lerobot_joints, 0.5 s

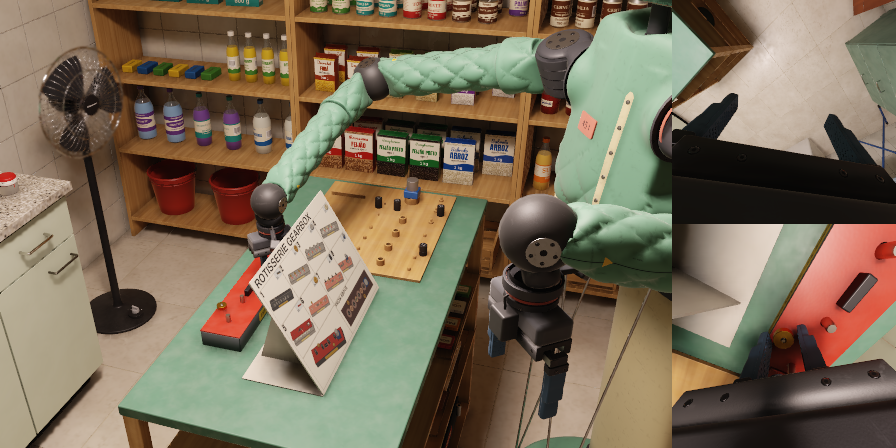R joints 68 55 -91 93 -105 72 -54, 780 -384 59, 0 -1 -100, 100 9 0, 33. L joints 116 76 -105 102 98 -98 26, 694 581 486, 0 0 -100, 0 100 0, 110. Torso joints 888. Base. Camera 1138 1199 1135, -27 -82 -50, -94 33 -3
{"right_j1.pos": 68.3, "right_j2.pos": 54.9, "right_j3.pos": -90.5, "right_j4.pos": 93.2, "right_j5.pos": -104.5, "right_j6.pos": 72.4, "right_j7.pos": -54.4, "right_grip.pos": 30, "left_j1.pos": 115.8, "left_j2.pos": 76.3, "left_j3.pos": -104.9, "left_j4.pos": 102.1, "left_j5.pos": 97.8, "left_j6.pos": -98.3, "left_j7.pos": 25.6, "left_grip.pos": 100, "t1.pos": 888.4, "forward.pos": 0.0, "left.pos": 0.0, "turn_left.pos": 0.0}

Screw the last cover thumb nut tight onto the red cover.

{"right_j1.pos": 68.7, "right_j2.pos": 54.9, "right_j3.pos": -91.0, "right_j4.pos": 93.3, "right_j5.pos": -104.4, "right_j6.pos": 72.3, "right_j7.pos": -58.5, "right_grip.pos": 0, "left_j1.pos": 115.8, "left_j2.pos": 76.3, "left_j3.pos": -104.9, "left_j4.pos": 102.1, "left_j5.pos": 97.8, "left_j6.pos": -98.3, "left_j7.pos": 25.6, "left_grip.pos": 100, "t1.pos": 888.7, "forward.pos": 0.0, "left.pos": 0.0, "turn_left.pos": 0.0}
